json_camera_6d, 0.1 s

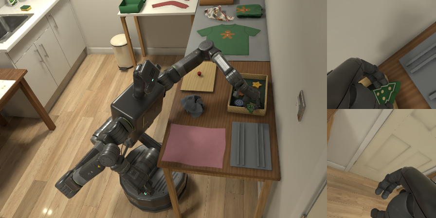R -86 332 1155, 13 69 72, 86 27 -42, 25, tips 15 26 125, 24 67 126, 6 67 125, -10 40 66, -21 39 59. L 495 -14 1524, 14 69 71, -96 -8 26, 32, tips 15 -22 124, 24 -67 126, 7 -69 125, -10 -43 56, -22 -42 51. Base. Camera 1232, -14 -68 -72
{"right": {"position": [-0.086, 0.332, 1.155], "rotation": [0.486, -0.674, 0.556, 0.864, 0.274, -0.422], "gripper": 0.025, "thumb": [0.015, 0.026, 0.125], "index": [0.024, 0.067, 0.126], "middle": [0.006, 0.067, 0.125], "ring": [-0.010, 0.040, 0.066], "little": [-0.021, 0.039, 0.059]}, "left": {"position": [0.495, -0.014, 1.524], "rotation": [-0.233, 0.723, -0.650, -0.963, -0.077, 0.260], "gripper": 0.032, "thumb": [0.015, -0.022, 0.124], "index": [0.024, -0.067, 0.126], "middle": [0.007, -0.069, 0.125], "ring": [-0.010, -0.043, 0.056], "little": [-0.022, -0.042, 0.051]}, "base": [0.000, 0.000, 0.000]}

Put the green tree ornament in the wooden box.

{"right": {"position": [-0.086, 0.331, 1.155], "rotation": [0.486, -0.675, 0.556, 0.864, 0.274, -0.422], "gripper": 0.026, "thumb": [0.015, 0.027, 0.124], "index": [0.024, 0.067, 0.126], "middle": [0.006, 0.067, 0.125], "ring": [-0.010, 0.040, 0.065], "little": [-0.021, 0.039, 0.059]}, "left": {"position": [0.504, -0.026, 1.533], "rotation": [0.042, 0.717, -0.696, -0.990, 0.126, 0.069], "gripper": 0.017, "thumb": [0.017, -0.036, 0.121], "index": [0.023, -0.059, 0.124], "middle": [0.006, -0.063, 0.123], "ring": [-0.010, -0.043, 0.056], "little": [-0.022, -0.042, 0.051]}, "base": [0.000, 0.000, 0.000]}
